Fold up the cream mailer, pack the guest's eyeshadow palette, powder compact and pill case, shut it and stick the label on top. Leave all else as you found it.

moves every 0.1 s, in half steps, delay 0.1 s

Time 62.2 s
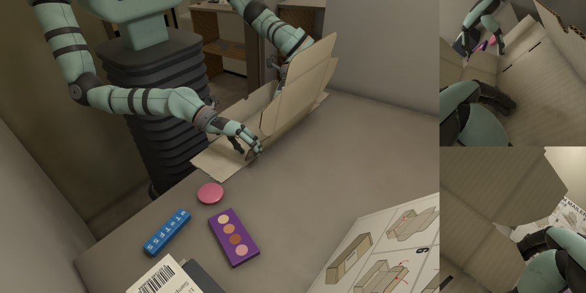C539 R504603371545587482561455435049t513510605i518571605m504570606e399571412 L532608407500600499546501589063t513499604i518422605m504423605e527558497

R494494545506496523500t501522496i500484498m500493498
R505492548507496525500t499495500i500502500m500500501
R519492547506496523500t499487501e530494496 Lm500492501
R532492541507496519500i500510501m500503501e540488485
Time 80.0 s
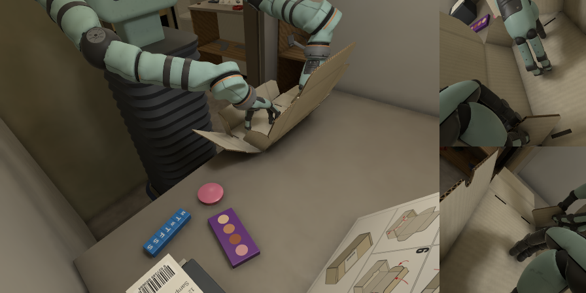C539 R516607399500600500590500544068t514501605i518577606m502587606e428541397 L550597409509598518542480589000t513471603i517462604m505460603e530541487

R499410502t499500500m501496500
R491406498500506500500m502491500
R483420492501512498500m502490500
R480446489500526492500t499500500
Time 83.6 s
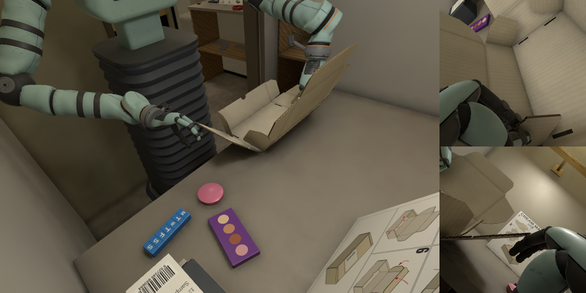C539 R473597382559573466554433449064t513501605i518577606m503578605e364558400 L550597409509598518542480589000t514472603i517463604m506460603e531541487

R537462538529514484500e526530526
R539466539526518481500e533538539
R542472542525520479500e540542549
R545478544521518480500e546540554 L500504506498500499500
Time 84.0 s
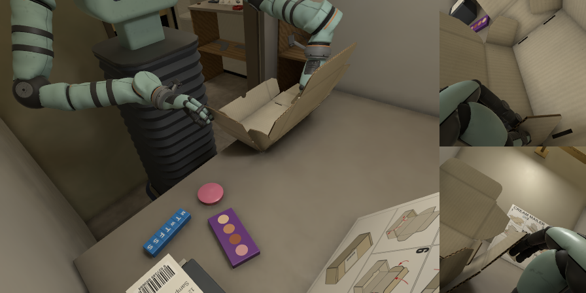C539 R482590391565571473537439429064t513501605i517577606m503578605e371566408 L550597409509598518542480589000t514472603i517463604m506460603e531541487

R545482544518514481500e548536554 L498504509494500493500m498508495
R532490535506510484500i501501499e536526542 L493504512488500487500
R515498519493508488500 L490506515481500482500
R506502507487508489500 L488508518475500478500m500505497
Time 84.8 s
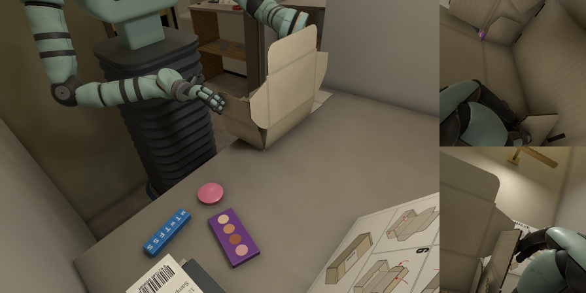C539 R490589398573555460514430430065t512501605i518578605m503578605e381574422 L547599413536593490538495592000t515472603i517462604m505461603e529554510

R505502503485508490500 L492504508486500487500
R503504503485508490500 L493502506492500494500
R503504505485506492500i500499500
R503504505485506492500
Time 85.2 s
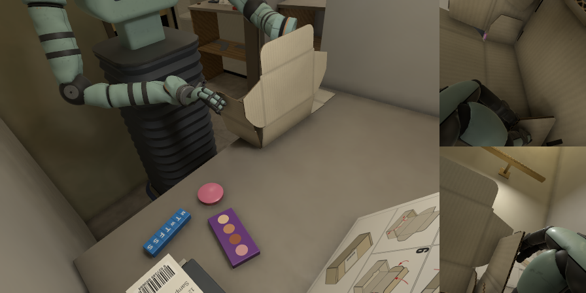C539 R491590398574544450505422438065t513501605i518579605m503578605e385575425 L546600414542590484538499593000t515472603i517462604m505461603e527557514

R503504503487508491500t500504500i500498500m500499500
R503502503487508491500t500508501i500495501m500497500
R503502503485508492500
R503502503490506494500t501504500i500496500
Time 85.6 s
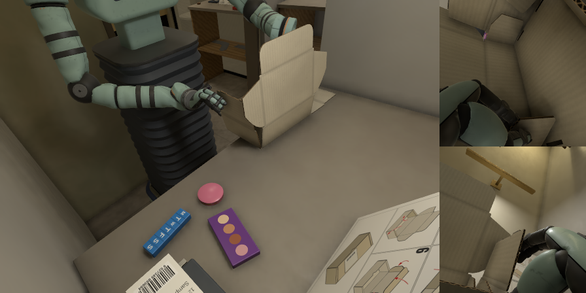C539 R492591399574533441496416447057t512506605i517576606m503576605e390576429 L546600414541590484538499593000t515472603i517462604m505461603e527557514

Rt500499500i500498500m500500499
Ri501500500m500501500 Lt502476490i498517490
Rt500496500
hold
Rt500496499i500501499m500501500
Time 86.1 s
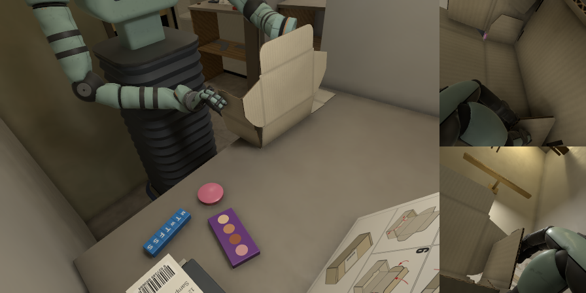C539 R492591399574532440494415448059t512505605i517576605m503577605e391576429 L546600414541590484538499593000t515472603i517462604m505461603e527557514

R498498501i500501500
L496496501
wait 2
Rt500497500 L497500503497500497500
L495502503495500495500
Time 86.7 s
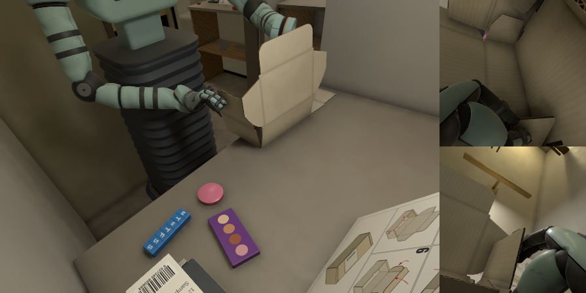C539 R492591399574532440495415448060t512504604i517577606m503577605e391576429 L546600414542589484538499593000t515472604i517462604m505461603e527557514

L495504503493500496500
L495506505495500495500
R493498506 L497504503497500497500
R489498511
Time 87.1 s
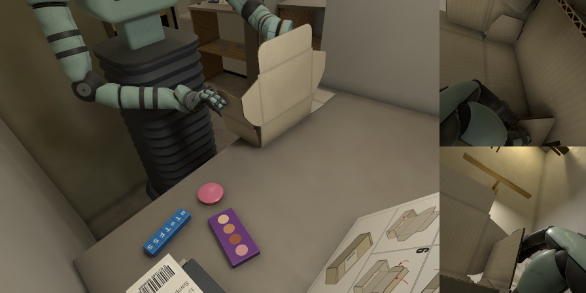C539 R492591399574532440494415448061t513503605i517577606m503577605e390576430 L545600415545587480538502593000t514472603i517462604m505461603e526559516

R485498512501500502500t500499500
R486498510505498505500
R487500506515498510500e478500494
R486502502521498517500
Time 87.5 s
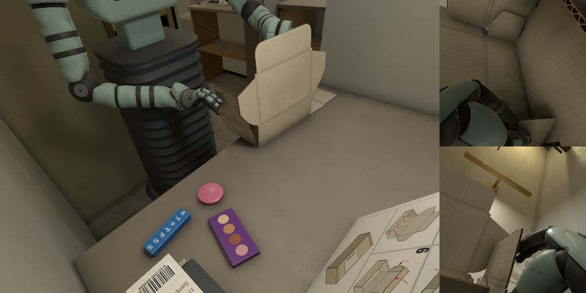C539 R489591401572539443498418442063t514502605i517578606m503577605e386576430 L545600415545587480538502593000t514472603i517462604m505461603e526559516

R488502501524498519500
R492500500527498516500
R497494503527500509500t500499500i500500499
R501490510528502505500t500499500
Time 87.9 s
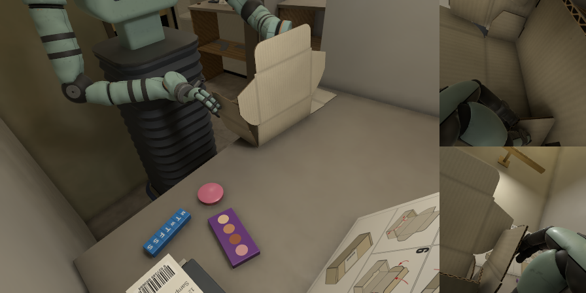C539 R487592402568557454508432427062t513502605i518577606m503577605e382577431 L545600415545587480538502593000t514472603i517462604m505461603e526559516

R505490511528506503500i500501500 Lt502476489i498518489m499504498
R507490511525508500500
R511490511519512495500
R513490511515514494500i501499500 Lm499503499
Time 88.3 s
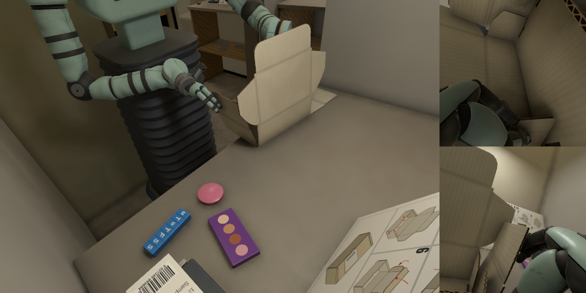C539 R489591404566565461502447415064t513501605i517579605m503577605e385578438 L545600415545587480538502593000t514472603i517462604m504461603e526559516

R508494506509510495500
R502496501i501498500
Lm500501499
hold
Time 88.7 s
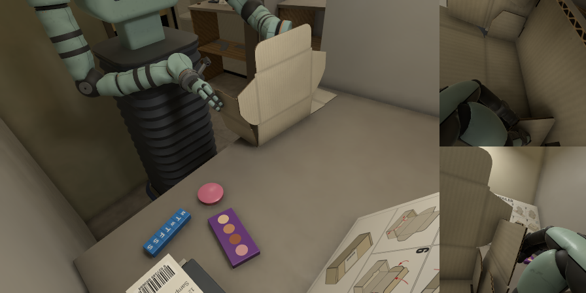C539 R490591405565565461498451413064t512501605i518578605m503577605e387578441 L545600415545587480538502593000t514472603i517462604m503460604e526559516

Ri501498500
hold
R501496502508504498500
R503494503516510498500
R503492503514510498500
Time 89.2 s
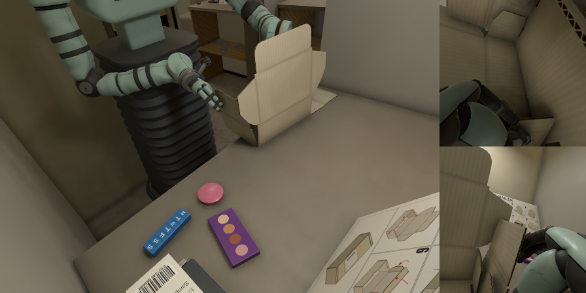C539 R490590405565566462495454411064t512501605i518578605m503577605e389578444 L545600415545587480538502593000t514472603i517462604m503460603e526559516

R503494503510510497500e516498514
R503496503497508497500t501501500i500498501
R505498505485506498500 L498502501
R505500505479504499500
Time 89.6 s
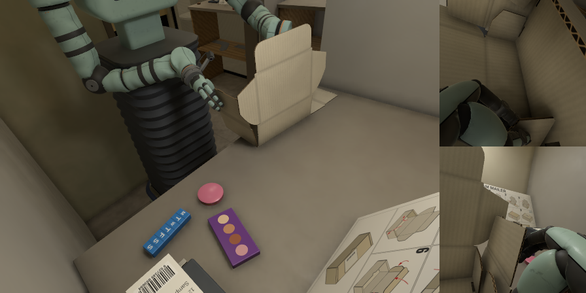C539 R491590406563566459488456411064t512501605i518578605m503577605e392578446 L545600415545587480538502593000t514472603i517462604m503460603e526559516

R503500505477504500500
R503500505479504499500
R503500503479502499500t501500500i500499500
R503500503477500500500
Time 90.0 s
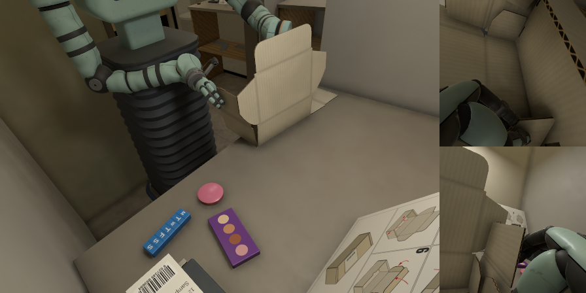C539 R492590407562558447485443420063t513501604i518577606m503577605e394577445 L545601415545587480538502593000t514472603i517462604m503460603e526559516

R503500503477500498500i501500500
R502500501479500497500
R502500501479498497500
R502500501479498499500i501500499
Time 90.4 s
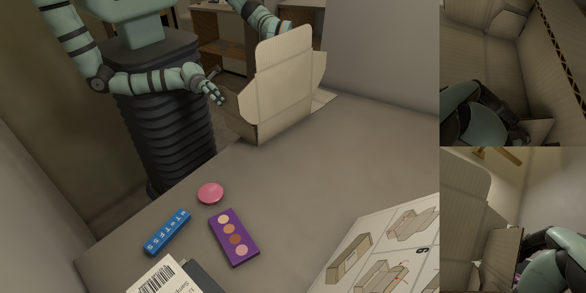C539 R493590407563547438484430430064t513501604i518577606m503577605e396577443 L545600415545587480538502593000t514472603i517462604m503460603e526559516

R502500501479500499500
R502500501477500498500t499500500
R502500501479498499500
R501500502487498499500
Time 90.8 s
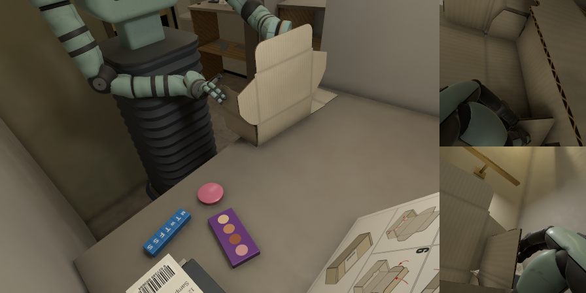C539 R493591407563536431484419443064t514501604i518578605m503577605e398577442 L545600415545587480538502593000t514472603i517462604m503460603e525559516

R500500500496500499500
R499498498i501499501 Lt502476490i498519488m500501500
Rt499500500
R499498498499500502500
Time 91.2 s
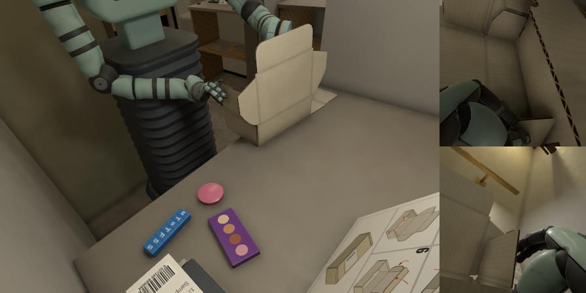C539 R494591407564533431484417446064t513501604i518578605m503577605e398577442 L545601415545587480538502593000t513472603i517463604m503460604e525559516

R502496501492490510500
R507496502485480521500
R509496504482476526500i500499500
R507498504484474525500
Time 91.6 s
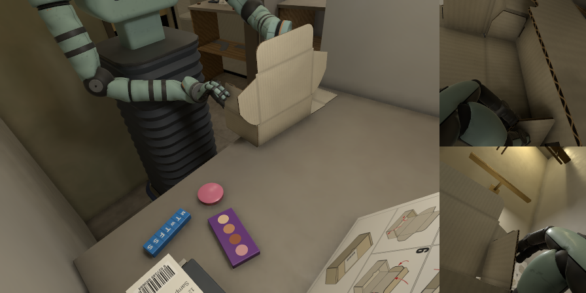C539 R495590408567536435502412453064t512501604i517579605m503577605e394576435 L545600415545587480538502593000t513472604i517463604m503460604e526559516

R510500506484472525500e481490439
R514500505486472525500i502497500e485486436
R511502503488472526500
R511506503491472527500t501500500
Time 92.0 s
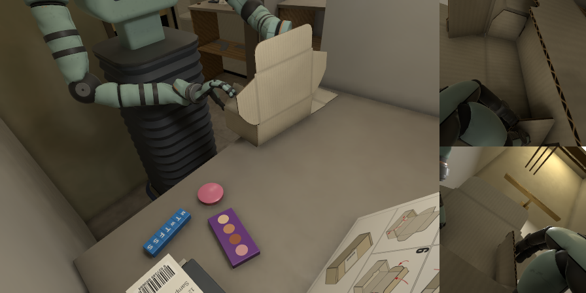C539 R497591409572543446527410466063t512501604i517577605m503577605e390574422 L545601415545587480538502593000t513472604i517463604m503460604e526559516

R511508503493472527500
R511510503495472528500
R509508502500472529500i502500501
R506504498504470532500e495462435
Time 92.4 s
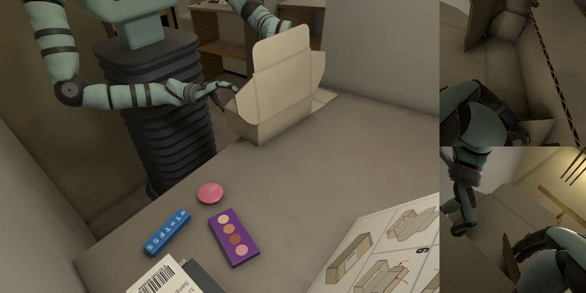C539 R500594410571557459552418477064t513501604i518577605m503577605e388569410 L545601415545587480538502593000t513472604i517463604m503460604e526559516

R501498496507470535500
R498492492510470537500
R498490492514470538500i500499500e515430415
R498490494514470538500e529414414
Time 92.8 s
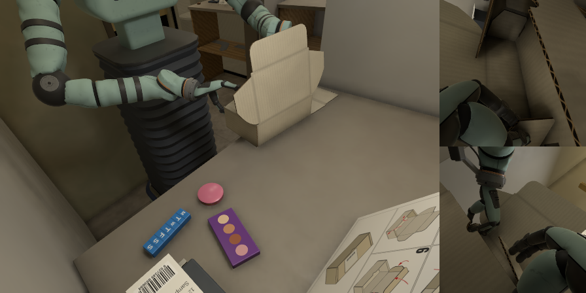C539 R499594409560577479576437486064t513501604i519578606m503577605e389557394 L545601415545587480538502593000t513472604i517463604m503460604e525559516

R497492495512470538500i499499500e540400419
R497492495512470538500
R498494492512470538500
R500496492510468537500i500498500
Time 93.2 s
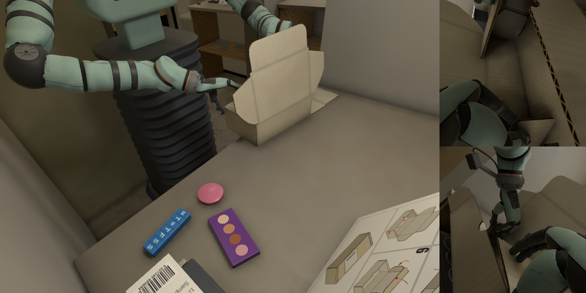C539 R498594409540592498592460502065t513501604i518578606m503578605e399534379 L545601415545587480538502593000t513472604i517463604m503460604e525559516

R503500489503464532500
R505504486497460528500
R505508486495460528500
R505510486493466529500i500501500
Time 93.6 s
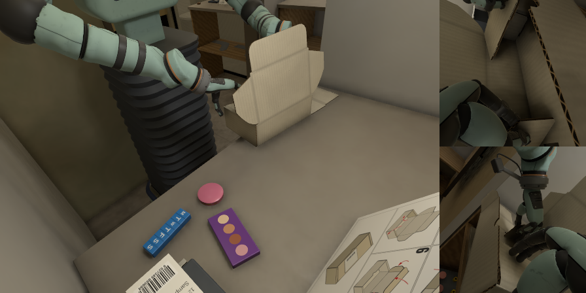C539 R498595407519598505594481529064t513501604i518576606m503578605e416511376 L545601415545587480538502593000t513472604i517463604m503460604e525559516

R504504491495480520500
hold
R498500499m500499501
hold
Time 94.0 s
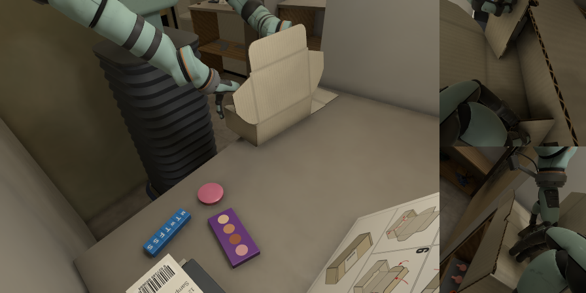C539 R499596405510599504592489538064t513501604i518577606m504578605e424503379 L545601415545587480538502593000t513472604i517463604m503460604e525559516

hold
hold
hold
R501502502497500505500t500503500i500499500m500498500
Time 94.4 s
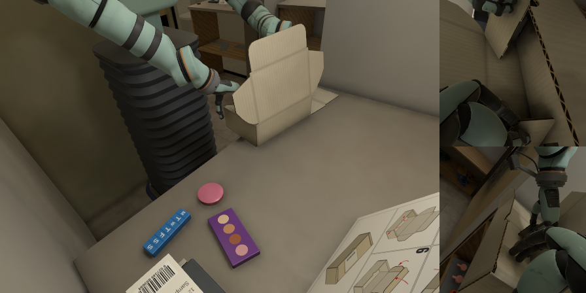C539 R499596405510599504592489538064t513501604i518577606m504578606e425503379 L545601415545587480538502593000t513472604i517463604m503460604e525559516

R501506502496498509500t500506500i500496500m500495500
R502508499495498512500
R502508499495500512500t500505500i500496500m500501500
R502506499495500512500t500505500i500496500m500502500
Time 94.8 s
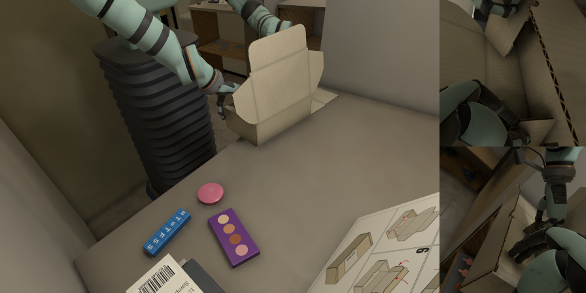C539 R499598405502600501592497539055t513506604i518574606m504575605e432499383 L545601415545587480538502593000t513472604i517463604m503460604e525559516

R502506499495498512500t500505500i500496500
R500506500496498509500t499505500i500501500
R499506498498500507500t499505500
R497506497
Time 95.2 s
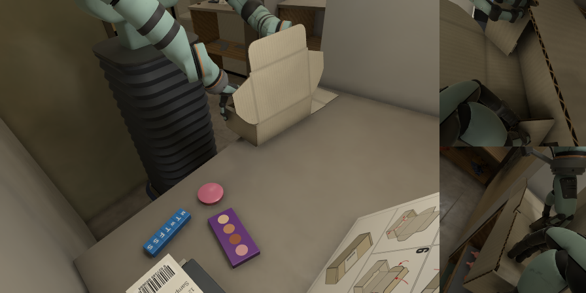C539 R499599405495600499592505540051t513512604i518573605m504578605e438496388 L545601415545587480538502593000t513472604i517463604m503460604e525559516

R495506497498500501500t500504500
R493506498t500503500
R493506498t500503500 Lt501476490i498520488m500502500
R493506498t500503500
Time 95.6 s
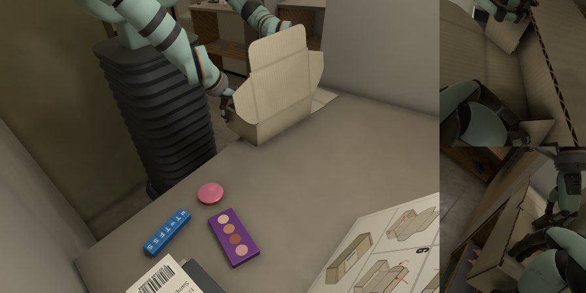C539 R499601404495600498592505540048t513515604i518574605m504578605e437497388 L545601415545587480538502593000t513472604i517463604m503460604e525559516

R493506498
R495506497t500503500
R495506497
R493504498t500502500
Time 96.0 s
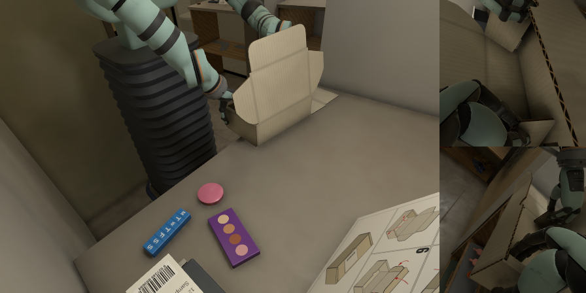C539 R498603404495600498592505540045t513518604i518574605m504578605e437499387 L545601415545587480538502593000t513472604i517463604m503460604e525559516

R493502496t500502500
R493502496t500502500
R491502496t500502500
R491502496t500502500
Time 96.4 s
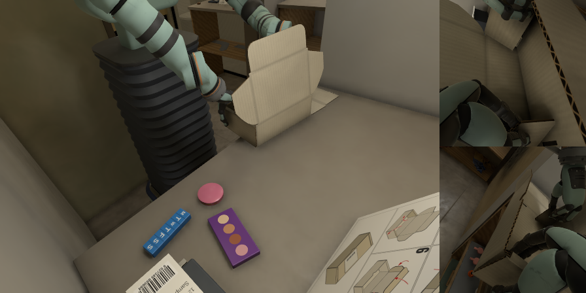C539 R497603403495600498592505540044t513520604i518575605m504578605e436500387 L545601415545587480538502593000t513472604i517463604m503460605e525559516

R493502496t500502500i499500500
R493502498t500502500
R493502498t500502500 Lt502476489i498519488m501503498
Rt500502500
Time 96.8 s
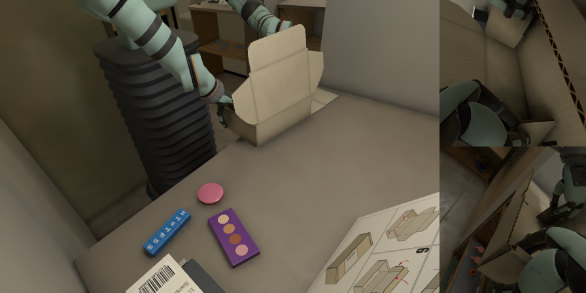C539 R496604402495600498592505540042t513522604i517575605m504578605e435500386 L545601415545587480538502593000t513472604i517463604m503460605e525559516

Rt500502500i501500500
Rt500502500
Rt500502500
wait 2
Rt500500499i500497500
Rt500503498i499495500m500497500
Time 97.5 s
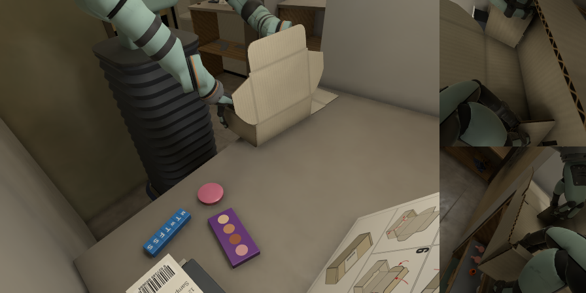C539 R496604402495600498592505540039t513525604i518576605m504578605e435500386 L545601415545587480538502593000t513472604i517463604m504460604e525559516

Rt500503499
hold
Ri500497500
Rt500501500i500497500m500498500
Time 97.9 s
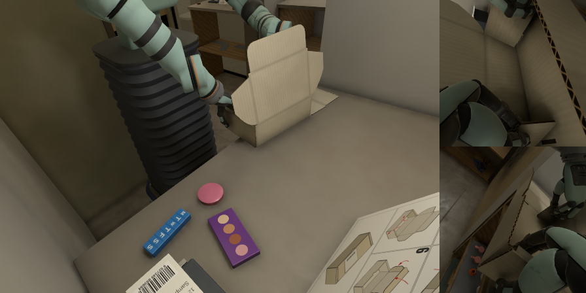C539 R496605402495600498592505540034t513528603i517573605m504576605e435500386 L545601415545587480538502593000t512472604i517464603m504460604e525559516

Rt500501500i500497500
hold
Rt500501500i500497501
Rt500501500i500497500
Ri500497500m500498500
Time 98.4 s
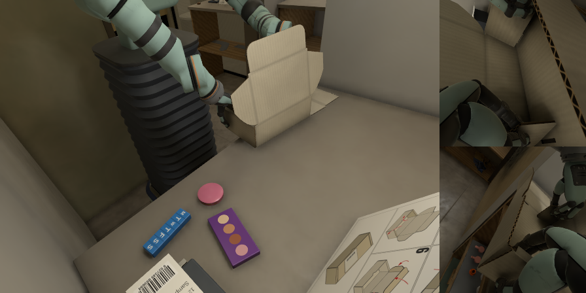C539 R496605402495600498592505540032t514529603i517572606m504575605e435500386 L545601415545587480538502593000t512472604i517464603m504460604e525559516

hold
Rt500501500i500497500
Lt504476490i498518489m500504498
hold
Rt500502499i500496500m500498500
Rt500504499i500495500m500497500
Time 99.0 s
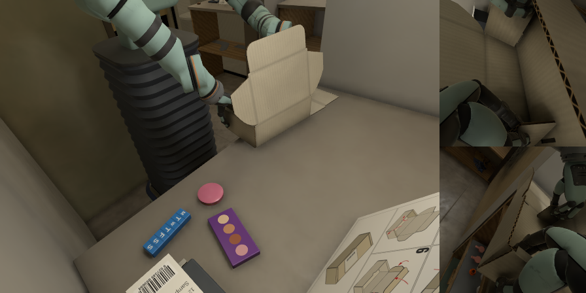C539 R496605402495600498592505540030t514530603i517571605m504575605e435500386 L545601415545587480538502593000t512472604i517464603m504460604e525559516

hold
Rt500505499i500494500
Rt500507498i500494499m500497499
Rt500508497i500493499m500496499
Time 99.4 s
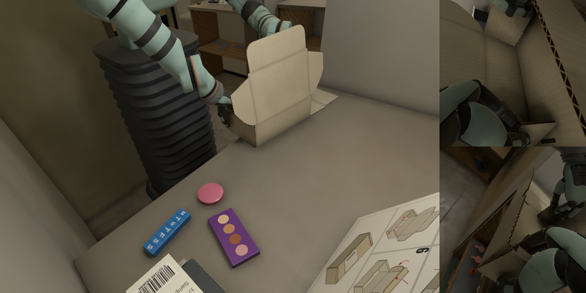C539 R496605402495600498592505540026t514532603i517569606m504572605e435500386 L545601415545587480538502593000t513472604i517464603m504460604e525559516

R498498501t501509497i500493499m500496499
hold
Rm500498500
Rt501510496i500494499m500497500
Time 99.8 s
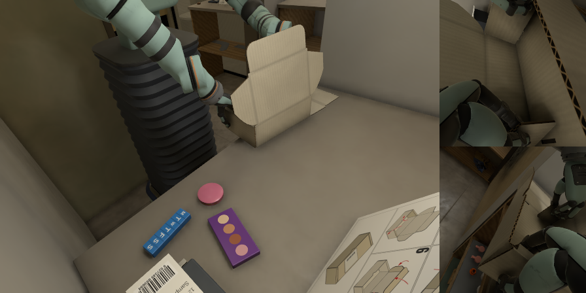C539 R495605402495600498592505540020t514534602i517565605m504569604e435501386 L545601415545587480538502593000t513472604i517464603m504460604e525559516

Rt501512495i500492499
Rt501513495m500497500
Rt501514495i500492499m500496500
Rt501514494i500491498m500496499
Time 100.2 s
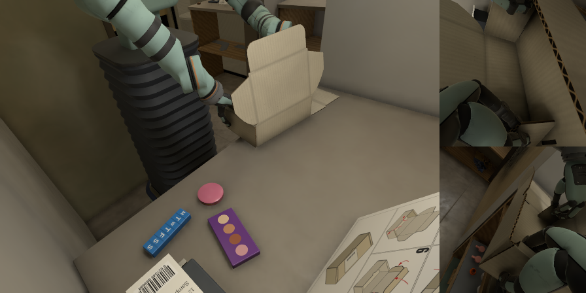C539 R495605402495600498592505540014t514537602i517562605m504566605e435501386 L545601415545587480538502593000t513472604i517463603m504460604e525559516

Rt501515493i500490498m500496499
Rt501516493i500489498m500495499
Rt501517492
Rt501518491i499489497m500496499
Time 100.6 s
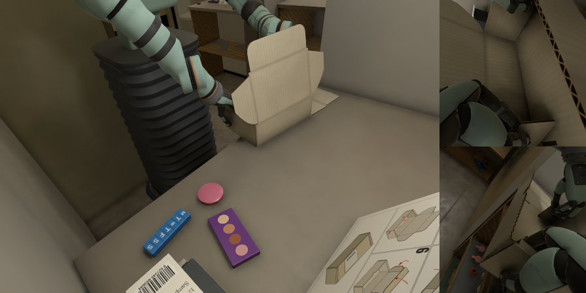C539 R495605402495600498592505540010t514539602i518559605m504563604e435501386 L545601415545587480538502593000t513472604i517463603m504460604e525559516

Rt501519491i499488497m500495499
Rt501520490i499487496
Ri500486496m500494499
R500496500t502521489
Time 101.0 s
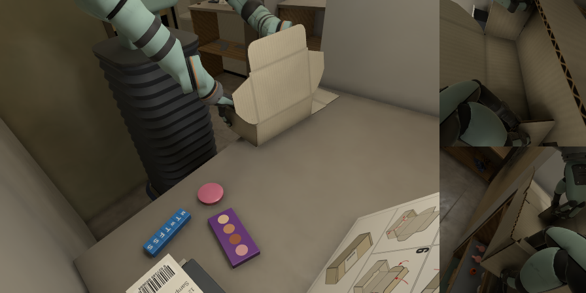C539 R495605402495600498592505540007t514540602i517558605m504562604e435501386 L545601415545587480538502593000t513472604i517463603m504460604e525559516

R501496498500498500500i500485496 L496498501500498500500t504475489
R500496492500496500500m500493498 L494498500500496500500
R499496488500494500500t502521488 L491498498500494500500
R498496484500492500500 L491498496500492500500
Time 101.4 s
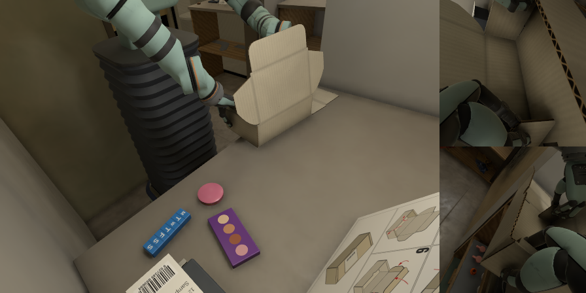C539 R495605400495600498590506543006t514541602i518558605m504562604e435501386 L545601415546587481535502594000t513472604i517463604m504460604e524560516

R497496480500492500500 L488498495500492500500
R498496478500492500500 L488498495500490500500
R499496480499490498500 L488498495500490500500
R499496482499490498500 L489498497500490500500
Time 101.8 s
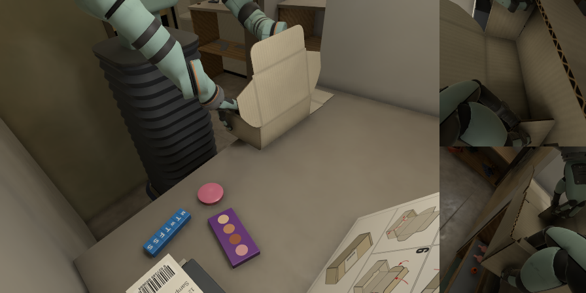C539 R495605395495600498587505549005t514542602i518558605m504561604e435501386 L544601414547587485528502596000t513472604i517463604m504461604e521562514

R498496484500492500500 L489498497500492500500
R499496488500494500500 L491500496500494500500
R500496492
R499498496 L494502500500498500500
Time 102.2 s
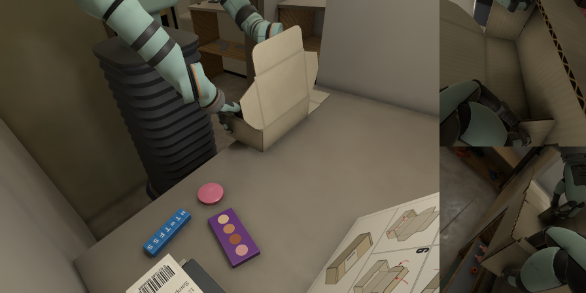C539 R495605393496600498585505553005t514542602i518557605m504561604e435502386 L543601413547587487523502597000t513472604i517463604m504461604e519563513

hold
hold
hold
R497496503 L493500504 B501500500
R492496508 L490500509 B504500500
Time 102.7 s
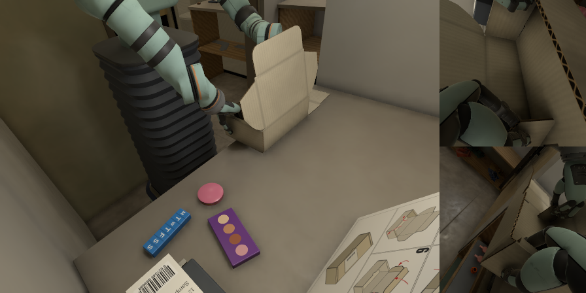C539 R495605392496600498585505553005t514542602i518557605m504561604e435502386 L542601413548587487523502597000t513472604i517463604m504461604e519564513

R489496511 L487500512 B508500500
R487498514 L483502513 B510501500
R487498514 L485502512 B510501500
R489498513 L487500512 B509500500
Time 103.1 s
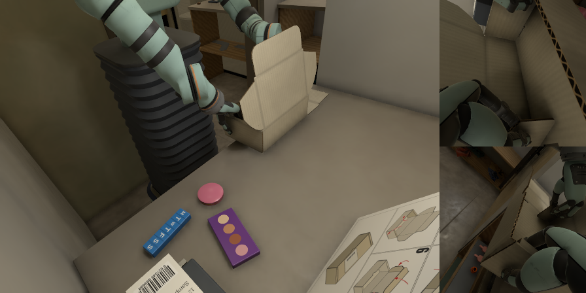C539 R495605392496600497585505553005t513542602i518557605m504561604e436501381 L542601413548587487523502597000t513472604i517463604m504461604e520565513

R492496510 L490500509 B506500500
R496496507
hold
hold
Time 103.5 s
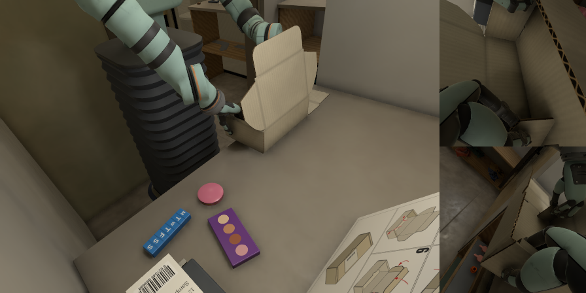C539 R495605392496600498585505553005t513542602i518557605m504561604e436500380 L542601413548587487523502597000t513472604i517463604m504461604e521566513

Rt503520489i499485495m500493498
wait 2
R498498501t502513494i500491498m500496499 L498500501
Rt500502499i500499500m500499500
Rt500499500i500501500m500501500 L499502502
